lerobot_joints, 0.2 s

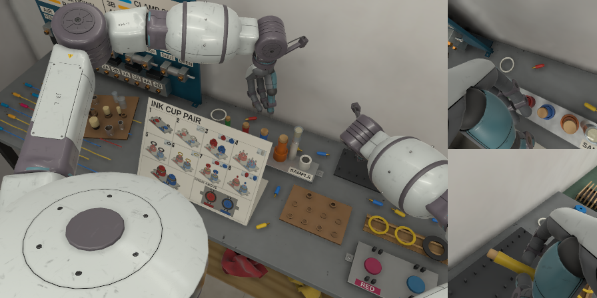R joints 126 42 -113 99 -123 79 -49, 842 -235 145, 23 18 -96, 48 -87 -4, 3, tips 24 41 133, 27 73 135, 9 55 79. L joints 134 34 -108 91 98 -88 117, 767 109 250, -22 -41 -89, -40 -79 46, 23, tips 21 -36 153, 34 -80 155, 9 -79 154. Torso joints 466. Base. Camera 40 -209 1059, 51 33 -80, 55 -84 1
{"right_j1.pos": 125.8, "right_j2.pos": 41.7, "right_j3.pos": -113.4, "right_j4.pos": 98.6, "right_j5.pos": -122.5, "right_j6.pos": 78.8, "right_j7.pos": -48.9, "right_grip.pos": 2, "right_thumb_x.pos": 24.3, "right_thumb_y.pos": 40.8, "right_thumb_z.pos": 133.0, "right_index_x.pos": 27.3, "right_index_y.pos": 72.8, "right_index_z.pos": 134.9, "right_middle_x.pos": 8.5, "right_middle_y.pos": 55.1, "right_middle_z.pos": 79.3, "left_j1.pos": 133.5, "left_j2.pos": 33.8, "left_j3.pos": -107.8, "left_j4.pos": 90.7, "left_j5.pos": 97.7, "left_j6.pos": -88.0, "left_j7.pos": 116.9, "left_grip.pos": 19, "left_thumb_x.pos": 21.4, "left_thumb_y.pos": -36.5, "left_thumb_z.pos": 153.5, "left_index_x.pos": 34.1, "left_index_y.pos": -79.6, "left_index_z.pos": 154.6, "left_middle_x.pos": 9.0, "left_middle_y.pos": -79.2, "left_middle_z.pos": 154.3, "t1.pos": 466.0, "forward.pos": 0.0, "left.pos": 0.0, "turn_left.pos": 0.0}

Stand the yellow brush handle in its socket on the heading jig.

{"right_j1.pos": 126.3, "right_j2.pos": 44.5, "right_j3.pos": -112.2, "right_j4.pos": 106.1, "right_j5.pos": -126.7, "right_j6.pos": 74.2, "right_j7.pos": -48.7, "right_grip.pos": 0, "right_thumb_x.pos": 25.2, "right_thumb_y.pos": 45.9, "right_thumb_z.pos": 131.0, "right_index_x.pos": 27.8, "right_index_y.pos": 68.4, "right_index_z.pos": 133.0, "right_middle_x.pos": 8.6, "right_middle_y.pos": 55.1, "right_middle_z.pos": 79.2, "left_j1.pos": 130.7, "left_j2.pos": 31.9, "left_j3.pos": -103.5, "left_j4.pos": 85.7, "left_j5.pos": 104.8, "left_j6.pos": -87.8, "left_j7.pos": 114.3, "left_grip.pos": 19, "left_thumb_x.pos": 21.6, "left_thumb_y.pos": -36.5, "left_thumb_z.pos": 153.5, "left_index_x.pos": 34.1, "left_index_y.pos": -79.7, "left_index_z.pos": 154.6, "left_middle_x.pos": 8.9, "left_middle_y.pos": -78.7, "left_middle_z.pos": 154.2, "t1.pos": 467.4, "forward.pos": -0.1, "left.pos": -0.1, "turn_left.pos": 0.0}
